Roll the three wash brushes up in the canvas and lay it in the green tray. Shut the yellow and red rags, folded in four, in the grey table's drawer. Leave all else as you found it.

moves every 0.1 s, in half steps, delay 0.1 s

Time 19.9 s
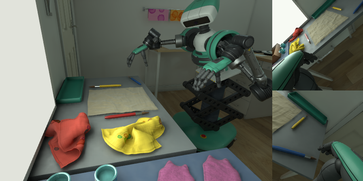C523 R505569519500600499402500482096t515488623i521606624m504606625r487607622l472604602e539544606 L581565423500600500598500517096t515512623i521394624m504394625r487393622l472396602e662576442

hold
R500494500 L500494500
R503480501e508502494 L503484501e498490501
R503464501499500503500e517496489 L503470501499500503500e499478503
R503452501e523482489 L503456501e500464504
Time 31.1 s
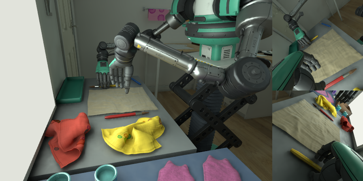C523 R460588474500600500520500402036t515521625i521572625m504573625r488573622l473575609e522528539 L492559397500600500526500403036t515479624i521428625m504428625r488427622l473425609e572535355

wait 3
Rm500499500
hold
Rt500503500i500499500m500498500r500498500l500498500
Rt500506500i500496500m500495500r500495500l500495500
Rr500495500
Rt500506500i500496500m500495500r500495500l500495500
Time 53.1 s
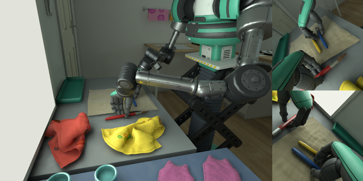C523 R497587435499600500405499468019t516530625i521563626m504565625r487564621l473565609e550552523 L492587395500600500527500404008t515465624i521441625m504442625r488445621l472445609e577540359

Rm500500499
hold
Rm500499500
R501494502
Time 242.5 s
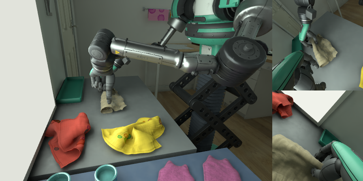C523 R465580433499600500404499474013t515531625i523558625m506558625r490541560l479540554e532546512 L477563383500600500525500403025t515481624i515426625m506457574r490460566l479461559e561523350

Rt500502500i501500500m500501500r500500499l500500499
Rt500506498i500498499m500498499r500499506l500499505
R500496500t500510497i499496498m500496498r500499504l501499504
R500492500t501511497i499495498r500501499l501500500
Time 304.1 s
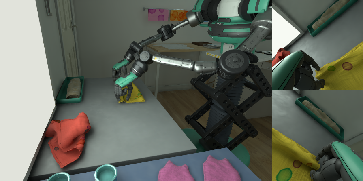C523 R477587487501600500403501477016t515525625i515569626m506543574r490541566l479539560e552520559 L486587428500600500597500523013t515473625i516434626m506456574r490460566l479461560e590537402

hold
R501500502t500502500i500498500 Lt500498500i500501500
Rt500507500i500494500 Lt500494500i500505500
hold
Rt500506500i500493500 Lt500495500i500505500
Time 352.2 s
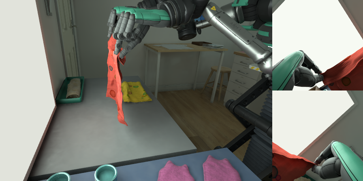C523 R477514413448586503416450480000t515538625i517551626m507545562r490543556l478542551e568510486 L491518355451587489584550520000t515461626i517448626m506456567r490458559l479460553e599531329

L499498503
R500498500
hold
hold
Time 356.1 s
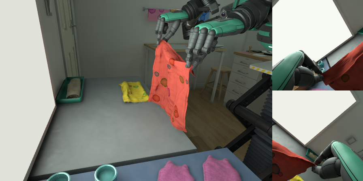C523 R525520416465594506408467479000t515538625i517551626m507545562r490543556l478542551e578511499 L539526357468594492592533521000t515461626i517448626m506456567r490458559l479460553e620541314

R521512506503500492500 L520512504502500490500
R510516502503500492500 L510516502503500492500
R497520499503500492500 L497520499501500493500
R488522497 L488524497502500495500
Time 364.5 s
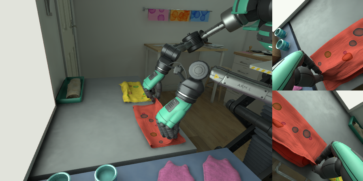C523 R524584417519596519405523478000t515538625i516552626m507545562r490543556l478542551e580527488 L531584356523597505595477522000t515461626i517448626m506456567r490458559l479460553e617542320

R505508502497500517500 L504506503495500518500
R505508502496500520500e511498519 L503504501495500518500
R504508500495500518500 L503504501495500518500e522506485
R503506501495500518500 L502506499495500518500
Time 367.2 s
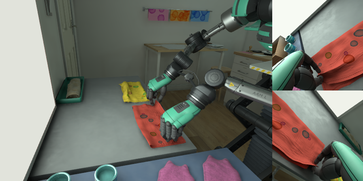C523 R524587417498599514403501477000t515536625i516558626m507544574r490540565l478539560e586527494 L530586356502600500597498523001t515465624i516441625m506456574r490460565l478460558e626545316

R505502502t500498500i500502500 L507502501
R505502502t500499500i500501500 L505502502t501503500i500497500
R505502502t500497500i499503500 L505502502t501503500i500497500l500501501
R504502500t500499500i499501500 L505502502t500502500i500498500
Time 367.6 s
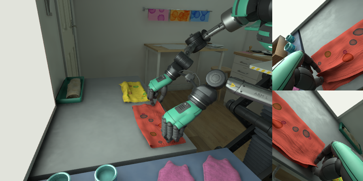C523 R525587417498599514403501477002t515535625i516559626m507544574r490540566l478539560e586527494 L532587357502600500597498523005t515467624i516439625m506456574r490460566l479460559e627545316

R504502500t500496500i499504500 L505502502t500504500i499496500
R504502500t501499500i500502500 L505502502t500502500i499498500
R505502502t500496500i499506500 L507502501t500505500i499494500
R505502502 L507502501
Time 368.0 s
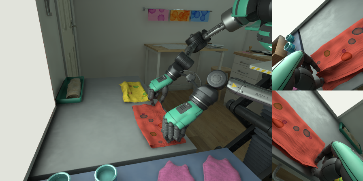C523 R526587418498599514403501477006t515532625i515562625m507544574r490540566l478539560e586527495 L533587357502600500597498522009t515471624i515436625m506456574r490460566l479461560e627546316

Ri499505500 Lt500503500i500495500
hold
Ri500503500 Li500497501
Ri500502500 Lt500499500i500496501
Lt500495499i500502500l500500499
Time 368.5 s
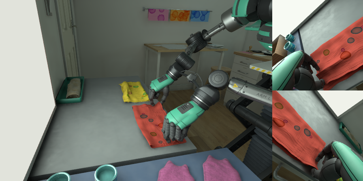C523 R527587418498599514403501477011t515529625i515566625m507544574r490540566l478539560e587527495 L533587357502600500597498522014t515473624i515432625m506456574r490460566l479461560e628546316

R498500501499500498500 L500500500t501491498i501508498m500500497r500500497l501500498
R496496500496500497500i499501500 L500498500t501490498i501509498l501500497
R493488499496500495500t500504499i500500499 L498494501502500499500t500495499i500506499m500500497r500500497
R490482498493500495500t501508498i501495499m500500498r500500498l501500499 L498488501501498497500t500500501i499500500m500500497r500500497l501500497
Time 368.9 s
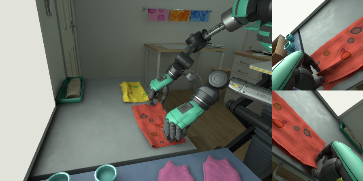C523 R526586418500599512403503477009t515531624i515566624m507544574r490540566l478539560e586527495 L533586357502600501597498523001t516464622i516440624m506456571r490460563l479461557e628546315

R488484495493500495500t501512497i501490498m500500497r500500497l501500497 L496488502501498497500t499509502i499493502m500500503r500500502l500500501
R485490492493500495500t501510497i501491498m500500497 L492490502501500497500t499509502m500500502r500500502
R480494487493500495500t499493501i499503501m499500502r500500502l500500501 L490494503503500496500r500499503
R478498486496502495500m499500502r500500502l500500502 L488496503502500495500m500500502r500500502l500500502
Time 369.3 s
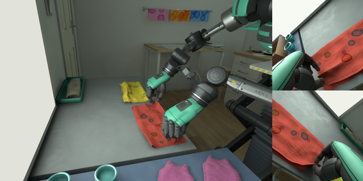C523 R523584416504600507403505477000t516540622i516558623m507544572r490540564l479539557e585526494 L532585358504600502597495523013t515472624i515433626m506456573r490460564l479461558e625545316

R478500486496502495500r500500502 L488500503
R480500486496500495500t500496501m500500501r500500501 L488500503501500497500
R480500486494500496500 L488500503501500497500
R480502487494500496500 L490500503501500497500
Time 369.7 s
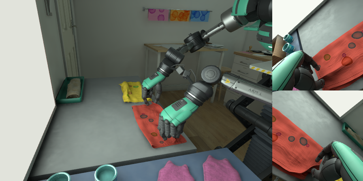C523 R518584413507600504403508477010t515529624i515564625m506544574r490540566l479539559e583527491 L530585358507600502597492523014t515473625i515433626m507456574r490460566l479461559e623545318

R484506490496500497500 L492506502
R488512490 L494510501499500498500
R494514492 L496508500
R496510497 L498506501
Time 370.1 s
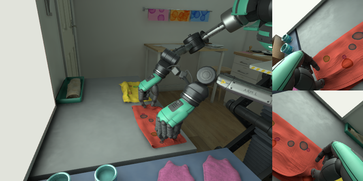C523 R516587411509600502403509477010t515529624i515564625m506544574r490540566l479539559e581528488 L528586359509600502597491523014t515473625i515433626m507456574r490460566l479461559e621544319

R499506498 L500504500
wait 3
Ri500500501
Li499499500
hold
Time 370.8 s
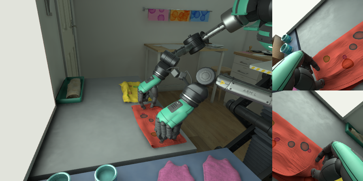C523 R515587411508600502403509477009t515530624i515564626m506544574r490540566l479539559e581528488 L528587359508600502597492523014t515473625i515433625m507456574r490460566l479461559e621544319

R500502500i500501500
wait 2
R503502501 L502502499
R507502501 L507502501
R512502503 L512502503
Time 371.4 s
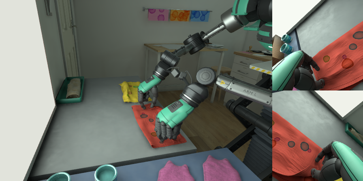C523 R516587411508600502403509477010t515530624i515564625m506544574r490540566l479539559e582528488 L529587359508600502597492523014t515474625i515432625m507456574r490460566l479461559e622545319

R517502503i499501500 L518502505
R521500506 L522502505
R523500506 L522500505
R523500506 L522500505
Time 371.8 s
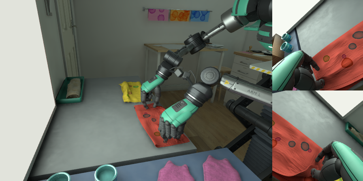C523 R520587412508600502403509477010t515530624i515565625m506544574r490540566l479539559e584528490 L532587360508600502597492523014t515474625i515432625m507456574r490460566l479461559e624546318

R523500506 L525500506
R523500506 L525500506i500501500
R525500506 L523500506i501501500
R522500505 L522500505
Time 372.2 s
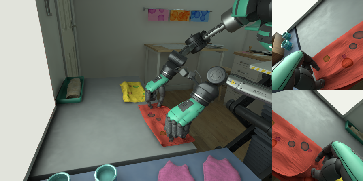C523 R525587413508600502403509477010t515530624i515565625m506544574r490540566l479539559e586528493 L537587361508600502597491523014t515474625i515432625m507456574r490460566l479461559e628547318

R520500504 L520500504
R515500504 L515500504
R512500503 L511500504
L508500503
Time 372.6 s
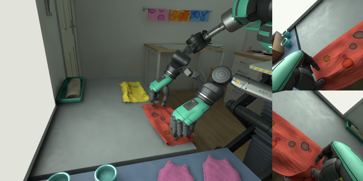C523 R528587414508600502403509477010t515530624i515565625m506544574r490540566l479539559e587528495 L541587362508600502597491523014t515474625i516433626m507456574r490460566l479461559e630547317

R503500501
Ri500499500 Li499500500
hold
hold
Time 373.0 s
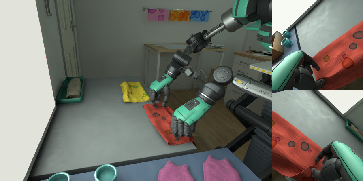C523 R529587414509600502403509477009t515529624i515564625m506544574r490540566l479539559e587528495 L541587362508600502597491523014t515474625i515433625m507456574r490460566l479461559e630547317

hold
Ri500501500
hold
hold
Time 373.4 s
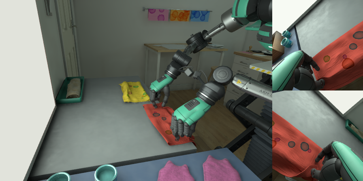C523 R529587414509600502403509477010t515529624i515564625m506544574r490540566l479539559e587528495 L541587362508600502597491523014t515474625i515433625m507456574r490460566l479461559e630547317

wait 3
Ri499501500
Li500500499
hold
hold
R502502499 Li500500501
L500502500
R500502500
Rt500499500i499502501 L502504499i500499500
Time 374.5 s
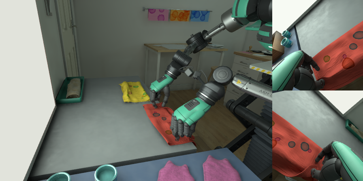C523 R529587414508600502403509477010t515529624i515564625m506544574r490540566l479539559e587528495 L541587362508600502597492523014t515474625i515434625m507456574r490460566l479461559e630547317

R502502499t500497500i499504501
R504502500t500499500i499503501 L504502500
R508504503t500496500i499508500 L505502502
R511502504t501500500i499505500 L505502502
R513502505t501495500i500508499 L505502502
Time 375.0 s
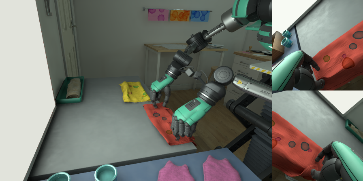C523 R530587414508600502403508477014t515527624i515568626m506544574r490540566l479539559e588528496 L542587362508600502597492523014t515474625i515433625m507456575r490460566l479461559e631548317

R513502505t500499500i500505500 L505502502
R513502505t500494500i501507499 L505502502
R513502505t500497500i501504500 L507502501
R513502505t500493500i501507500 Li499500500
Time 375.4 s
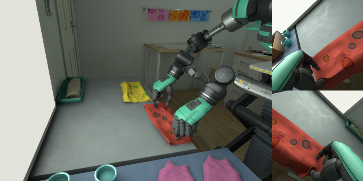C523 R532587414508600502403508477022t515523624i515576625m506544574r490540566l479539559e589527497 L543587362508600502597492523014t515474625i515432625m507456575r490460566l479461559e631548317

R512502503t500496500i500504500 L504502500
R514502502t500493500i500506500
R515502504 L503502501
R511502504
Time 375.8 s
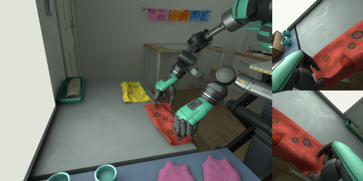C523 R535587415508600502403508477032t515517624i515583625m506544574r490540566l479539559e590527498 L543587362508600502597492523014t515474625i515432625m507456575r490460566l479461559e632548316

Ri500499500
Rt500506500i500496501 L502502499
Rt501510499i501490500m500500497r500500498l500501498
Rt501514498i501487499r500500497l501500497 Li500500501
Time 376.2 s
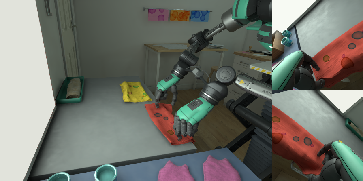C523 R536587415508600502403508477032t515517624i515584625m506544574r490540566l479539559e591527498 L544587362508600502597492523014t515474625i515432625m507456575r490460566l479461559e632548316

Ri501489499m500500497
Rt500507499i500493499m500500497r500500497l501501497
R500500500t499487502i499507501m500500503r500500502l500500502
Ri499509501r500500502l500500502
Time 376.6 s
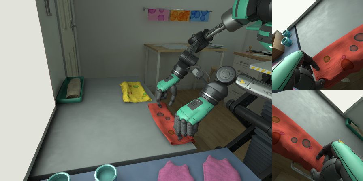C523 R536587415509600502403509477016t516527623i516572624m506544571r490540562l479540556e591527498 L544587362508600502597492523014t515474625i515433626m507456574r490460566l479461559e632548316

Ri499511501r500501503l500500502 Li500500499
Rt500495500i500508501m500500501r500500502l500500502
Li501500499
Ri500504500
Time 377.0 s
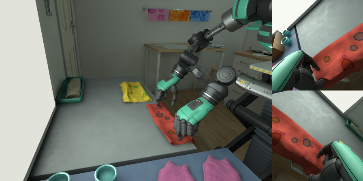C523 R536587415508600502403509477033t515515625i515581626m506544574r490540566l479539559e591527499 L544587362508600502597492523014t515474625i515433625m507456575r490460566l479461559e632548316

hold
Ri500502500
Ri500501500
Li499500501
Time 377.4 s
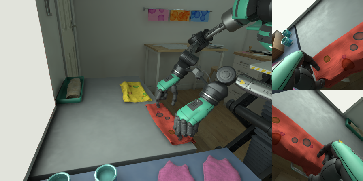C523 R536587415508600502403508477033t515514624i515581626m506544574r490540566l479539560e591527499 L544587362508600502597492523014t515474625i515434626m507456574r490460566l479461559e632548316

Ri500500501
Ri500499500
Li499499500
hold
Ri500499500
hold
R498502501501500497500i500498500 L497500499501502497500i500498500
R493502499 L495502498
R488502499500500496500 L489502496501500497500
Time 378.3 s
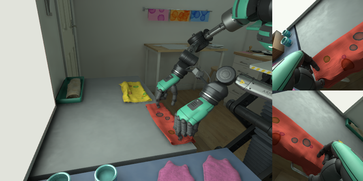C523 R535587415509600502403509477032t515514624i515579625m506544574r490540566l479539560e590527498 L543587362509600502597490522014t515474625i515434625m507456575r490460566l479461559e631548316

R486502498502500495500 L488502497501500497500
R482502495502500495500 L483502497502500495500
R479502494501500493500 L480502496502500495500i500497501
R479504494i500503500 L479502494502500495500i499496501
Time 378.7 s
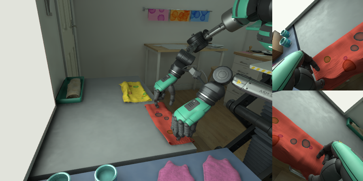C523 R533587414512599503403512477031t515514624i515577625m506544574r490540566l479539560e588528496 L541587362512599503597488522013t515474625i515434625m507456575r490460566l479461559e628547318

R479504497 L479504494
R478504495501502497500i500504500 L480504496i499495502
R478504495i500505501 L480504496i499494502
R478504495i500505501 L479504494
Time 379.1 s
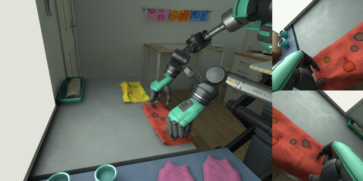C523 R528587413514599503404514478031t515514624i515577625m506544574r490540566l479539560e586528493 L537587361513599504597486522013t515474625i515435625m507456574r490460566l479461559e625546319

R478506495i500505501 L479506493i499493501
R478506495i500506500 L479506493
R476506496 L479504494i499493501
R476506496i500507500 L479504494i499493501
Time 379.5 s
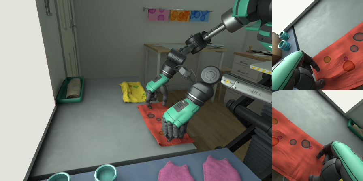C523 R524587412514599503403514478032t515514624i515578625m506544574r490540566l479539560e584529490 L533586360513599504597486522013t515474625i515434626m507456574r490460566l479461559e623545320

R478506495 L478504495i500493501
R478504495 L480506496i500493500
R478504495 L482506495
R480506496i500505501 L482504495
